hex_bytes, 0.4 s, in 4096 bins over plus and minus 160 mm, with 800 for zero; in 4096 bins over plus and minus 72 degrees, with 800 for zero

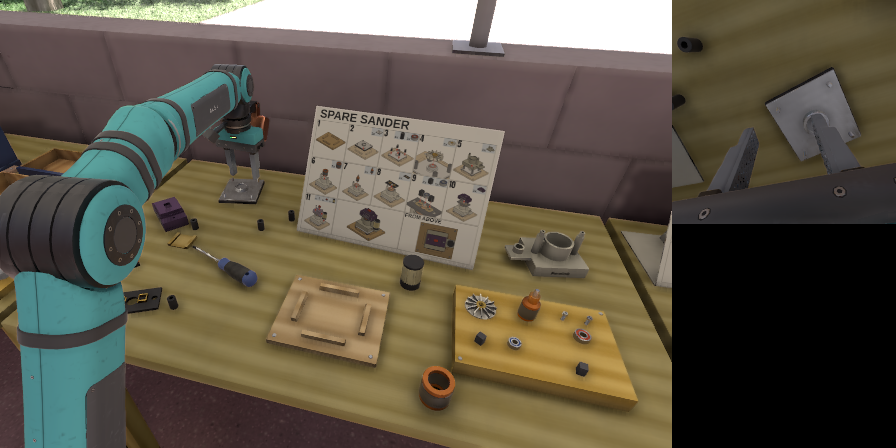R -232 504 888, 1 100 -1, -95 1 32, 55. Camera 1434, 1 60 80, 100 -1 0

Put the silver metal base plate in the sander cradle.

7698B38BF8027F57F780E
